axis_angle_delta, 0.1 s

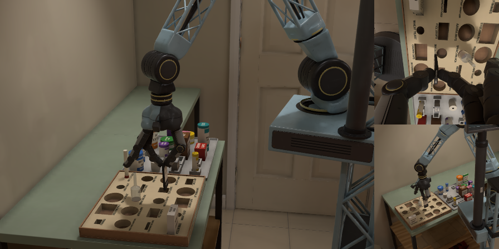R 442 390 161, 0 -1 -100, 97 24 0, 2, tips 0 -15 175, 30 102 174, 0 11 178, -30 95 177. Camera -118 1474 717, 38 -86 -34, -91 -40 -1

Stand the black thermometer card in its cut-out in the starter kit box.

position: -0.4 6.5 -1.4; rotation: 0.91 -0.39 0.14 0.5; gripper: 0.0; thumb: 0.0 0.7 -0.3; index: 0.0 0.6 -0.4; middle: 0.0 -1.2 -0.5; ring: 0.0 0.0 0.0
